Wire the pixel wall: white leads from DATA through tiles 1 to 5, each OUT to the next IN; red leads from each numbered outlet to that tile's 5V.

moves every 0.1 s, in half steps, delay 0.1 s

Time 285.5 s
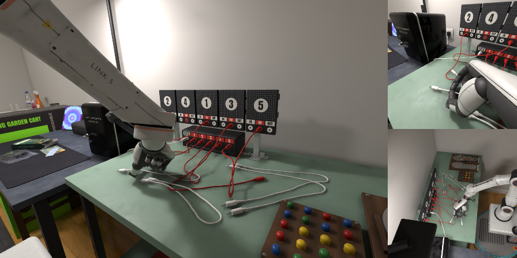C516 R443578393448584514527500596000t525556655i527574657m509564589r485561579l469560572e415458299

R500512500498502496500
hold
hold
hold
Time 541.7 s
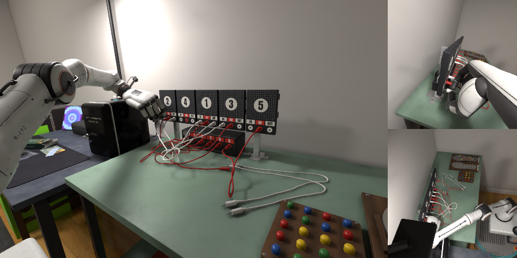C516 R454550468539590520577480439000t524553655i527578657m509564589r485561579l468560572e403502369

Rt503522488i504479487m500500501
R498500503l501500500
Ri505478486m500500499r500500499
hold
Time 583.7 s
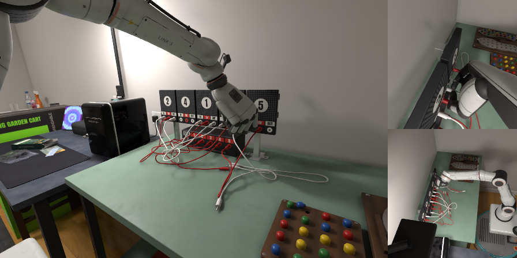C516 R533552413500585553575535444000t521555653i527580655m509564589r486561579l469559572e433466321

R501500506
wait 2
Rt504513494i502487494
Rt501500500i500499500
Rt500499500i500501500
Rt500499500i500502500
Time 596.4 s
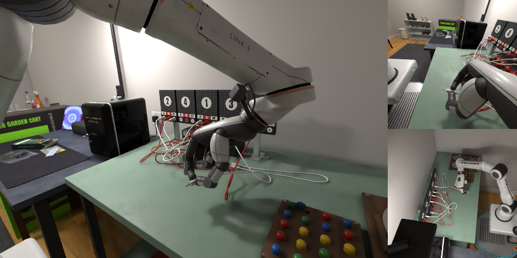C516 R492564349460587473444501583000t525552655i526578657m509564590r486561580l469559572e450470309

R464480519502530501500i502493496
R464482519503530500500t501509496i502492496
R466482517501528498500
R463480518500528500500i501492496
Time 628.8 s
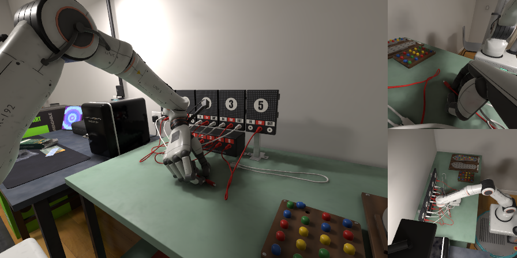C516 R501580378548586480461500408006t524547654i525587656m509562605r486557594l470555585e435480345

R506502499500532500500
R505502496500524500500
R506500492500518500500
R508500489
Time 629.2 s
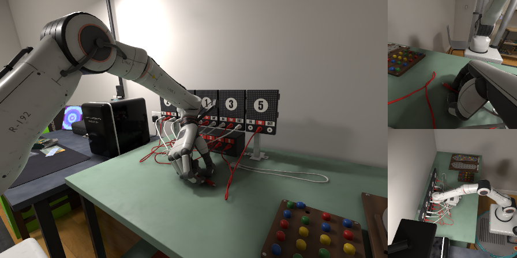C516 R502580377542586469441499419006t524547654i525587656m509562605r486557594l470555585e441485348

R509502487
R507502487501500498500
R504500491
R501500496
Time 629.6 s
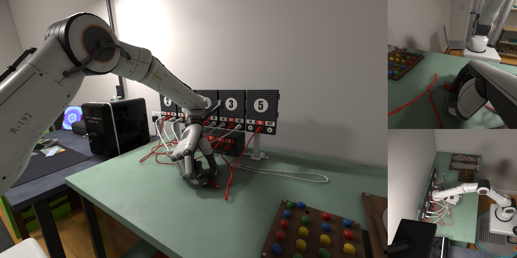C516 R504580375540586468438500422006t524547654i525587656m509562605r486557594l470555585e442485347

hold
hold
hold
hold
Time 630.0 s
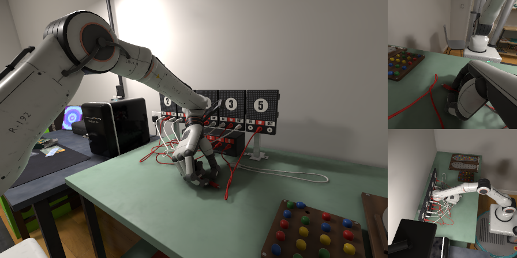C516 R505580374541586468438500422006t524547654i525587656m509562605r486557594l470555585e442485346

hold
R497500498
R493500495
R490496493
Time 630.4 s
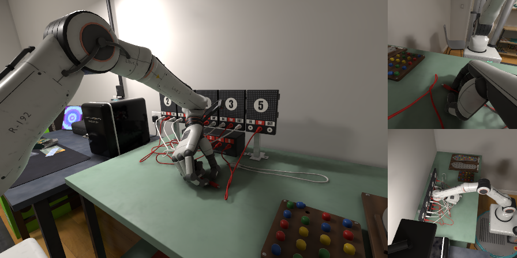C516 R505580374541586468438500421006t524547654i525587656m509562605r486557594l470555585e442485346

R489492495
R490490493
R493490493
R495490494
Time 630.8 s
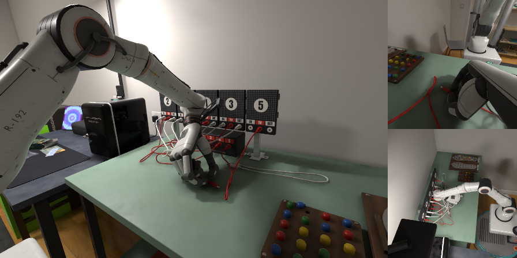C516 R503578372541586468438500421006t524547654i525587656m509562605r486557594l470555585e441483345

R495492497
R497496498
hold
hold
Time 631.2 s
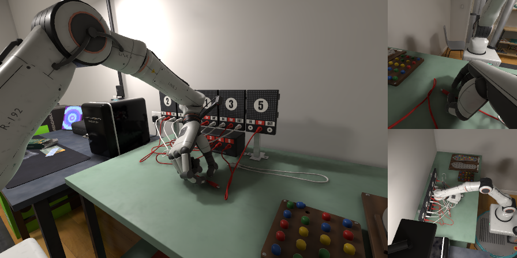C516 R503577372541586468438500421006t524547654i525587656m509562605r486557594l470555585e440481344

hold
R508504496
R516508492
R517516490
R511522491500500500500
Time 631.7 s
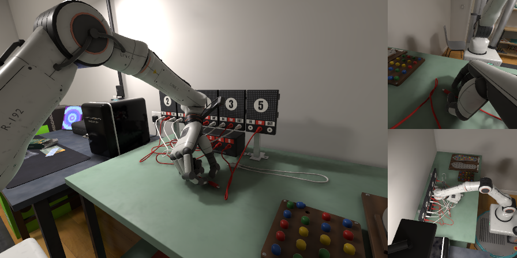C516 R505577371541586468438500421006t524547654i525587656m509562605r486557594l470555585e441482344

R505520493
R500514497
hold
R498508499
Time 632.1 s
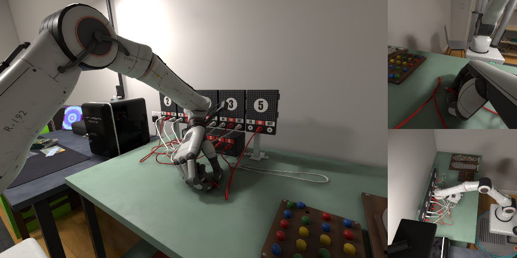C516 R506581369541586468438500422005t525547654i525586656m509562605r486557594l470555585e443483344

Rt500502499i501498499m500500499r500500499l501501498
Rt500505498i501495498m500500495r500500496l501501496
Rt500507498i501493498
Rm500500495r500500496l501501496
Rt499505499i500496499m500500495r500500496l501501496
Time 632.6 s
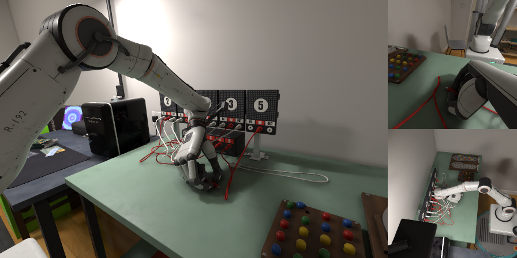C516 R507581370541586468438500421001t526550652i526583654m509562602r486557591l470556582e443483344

Ri500496499r500500496
Rt500504499m500500496r500501496l500501497
Rt500504499i501495499m500500496r500501496l500501497
Rt500505499m500500496r500501496l500501497
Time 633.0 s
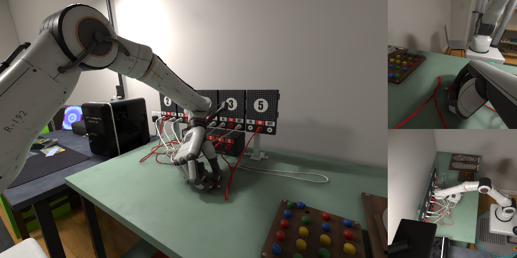C516 R507581369541586468438500422000t525554652i526581654m509562596r486557586l470557578e443483344

Rt500507499i501493498m500501496r499501496l500501497
Rt501511496i502490495
Ri502489494m500502498r499502498l500501498
Rt501512495i502488494
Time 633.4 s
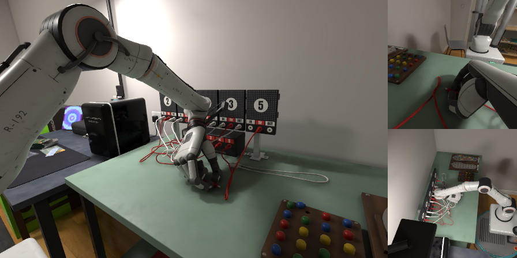C516 R506581369541586468438500422000t525554653i526580655m509562591r486558581l470558574e443483344

Rm500501499r500502499
Rr500502499
hold
hold
R496502499t501510496i502490495
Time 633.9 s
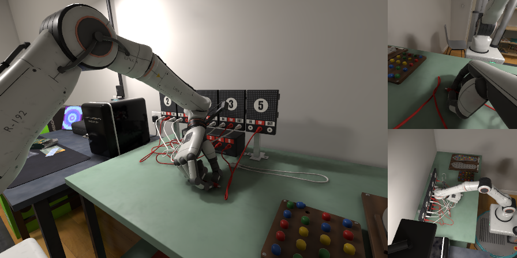C516 R507581369541586468438500422000t525554653i526580655m509564589r486560580l469559573e443483344

R494498501t501509497i502491496
R493490503t501508497i501492496
R490482503498498499500t501506498i501494497
R477476498498496499500t501503499i501497499m500500499
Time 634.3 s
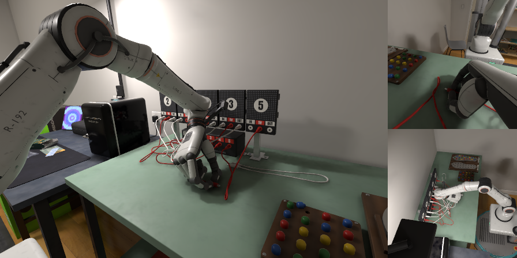C516 R506580370540586468438500422000t525554653i526580656m509564589r486561580l469559572e442483344

R460476494500492500500t501501499i501498499
R444476489500488500500i500498499m500500501
R432476485500486500500t501503499i500497499m500500501
R428476483500484500500i500496498
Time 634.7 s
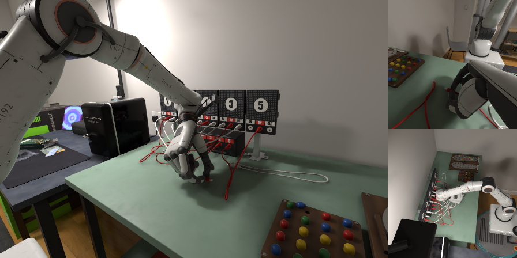C516 R499575369543586470443500418000t525554654i526580656m509564589r486561580l469559572e436477340

R427476485500484500500t501505498
R429478493497484500500i501495497
R427476502497484500500t501506497i501494497
R429476520499482502500t501507497m500500499
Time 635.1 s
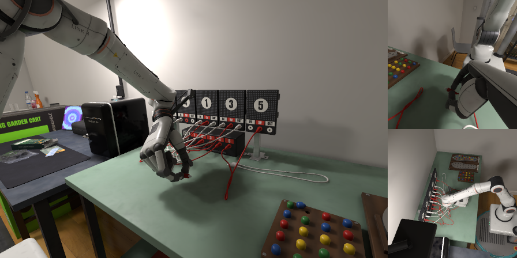C516 R486570366546585476453501412000t525554654i526580656m509564590r486561580l469559572e425468332

R430478536499482502500i501493497
R430478546499480502500t501508497
R431478549500480500500
R429478548500480500500
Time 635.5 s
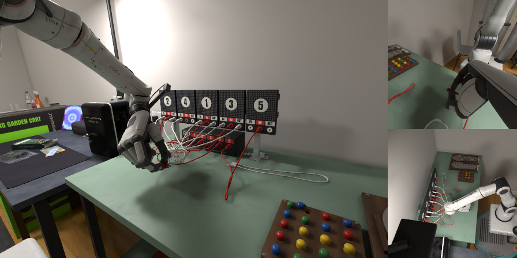C516 R469564373549585483468500405000t525554654i526580656m509564589r486561580l469559572e417466330

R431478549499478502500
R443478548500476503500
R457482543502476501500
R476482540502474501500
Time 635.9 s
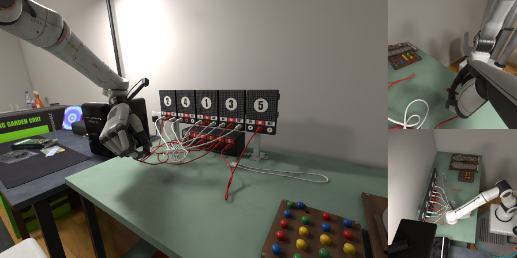C516 R455559384551586491484499401000t525554654i526580656m509564589r486561580l469559572e411466331

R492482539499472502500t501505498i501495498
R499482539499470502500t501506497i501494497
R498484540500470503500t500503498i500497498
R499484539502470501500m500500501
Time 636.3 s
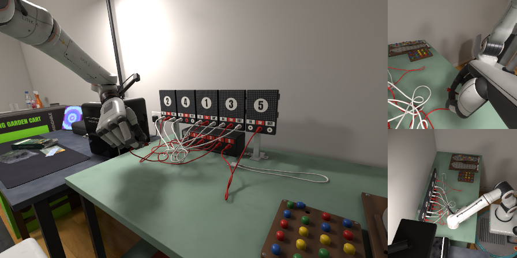C516 R452555392551586500502499400000t525554654i526580656m509564589r486561580l469559572e408466330

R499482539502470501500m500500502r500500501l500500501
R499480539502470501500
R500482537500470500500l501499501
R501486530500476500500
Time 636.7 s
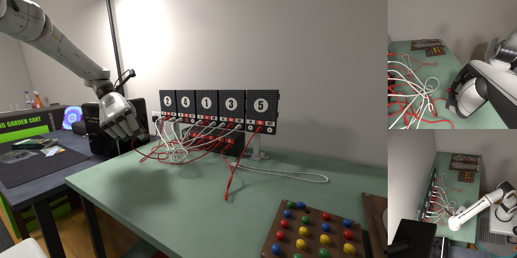C516 R452550402547587513527500404000t525554654i526580656m509564590r486561580l469559573e407465329

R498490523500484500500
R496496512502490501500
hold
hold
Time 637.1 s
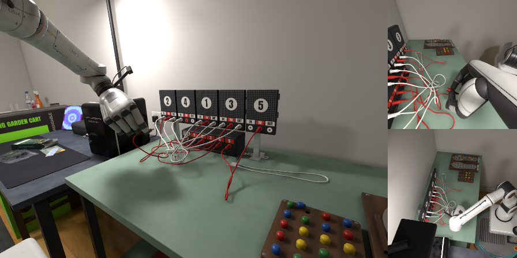C516 R453548408545587519540499408000t525554654i526580656m509564590r486561581l469558574e406464327

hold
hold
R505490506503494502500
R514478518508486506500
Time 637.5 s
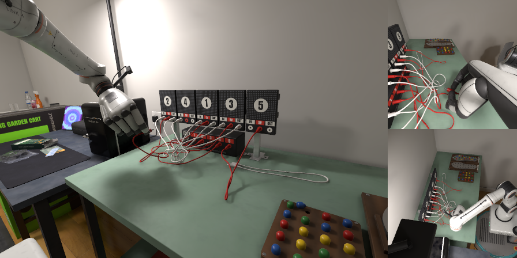C516 R452548408544588520541500409000t525554654i526580656m509564590r486561581l469558574e406464327

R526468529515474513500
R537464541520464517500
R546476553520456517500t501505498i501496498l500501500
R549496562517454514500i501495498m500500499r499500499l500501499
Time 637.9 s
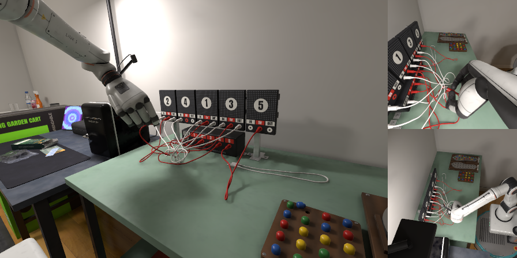C516 R459541416529588538558515420000t525554654i526580656m509564590r486561581l469558574e408461318

R550514568515460510500t501506497i501494497
R550526568511468505500t501507497i501493497r500501499
R550530571508480503500t501508496r500501499
R550528571504492501500
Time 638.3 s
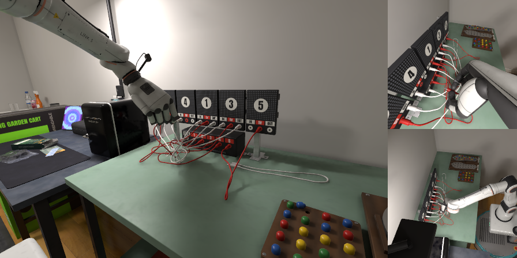C516 R467544429511586549575525439000t525554654i526580656m509564590r485561580l469559573e412461317

R545524564
R539522552
R528516537
R515512523
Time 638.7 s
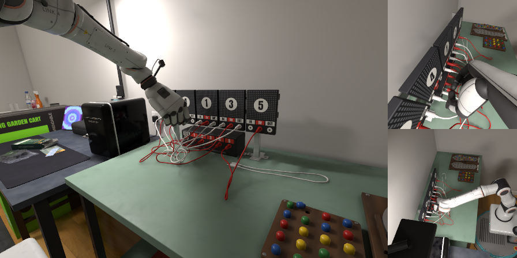C516 R478550444509586551577527442000t525554654i526580656m509564590r486561580l469559573e416466330

R505506511
Rt501506497i501494497m500500499
Rt501504498i501496498
R497502500t501503499i501497499m499500500
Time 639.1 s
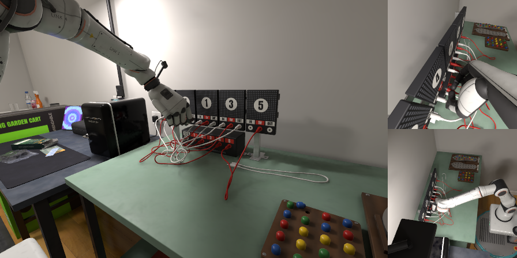C516 R480550446509585551577527442000t525554654i526580656m509564589r486561580l469559573e418468333

Rm500500501r500500501
Rm500500502l501499501
R499500502497498500500
R500500503493496500500
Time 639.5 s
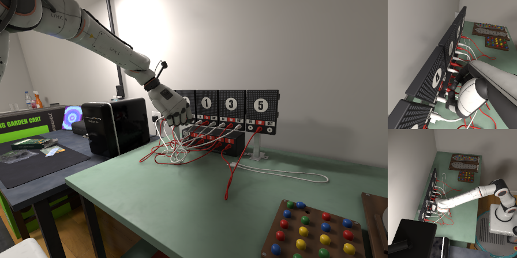C516 R480550446509585551577527442000t526554655i526580656m509564590r486561581l469559573e417468333

R501502506488494499500
R501502506487494498500
R501500506491496499500
R500500503496498499500
